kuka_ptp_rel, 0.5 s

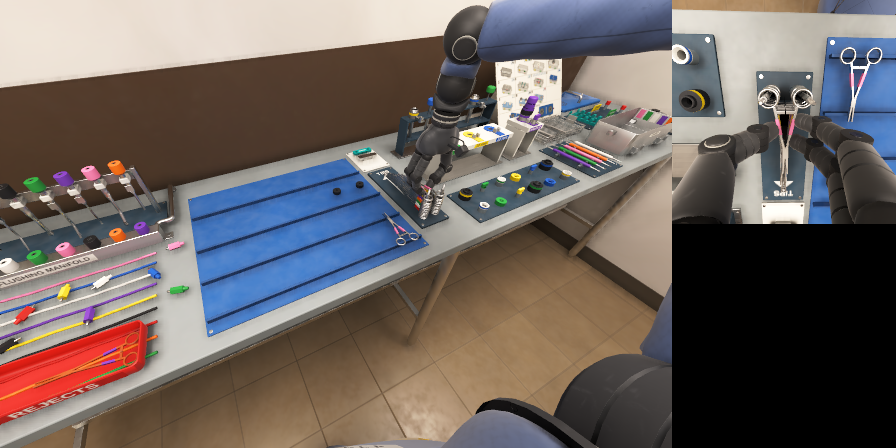R joints 131 56 -131 113 -76 18 42, 677 -423 82, 0 2 -100, -15 99 2, 15, tips 0 -17 176, 15 22 178, -15 17 177. Torso joints 602. Base. Head -14 44. Camera 135 -28 537, 69 -17 -70, -24 -97 0

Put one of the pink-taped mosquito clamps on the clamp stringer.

PTP_REL {A1 -0.50, A2 0.06, A3 0.03, A4 0.00, A5 0.24, A6 -0.35, A7 0.52}
GRIP(0.3)
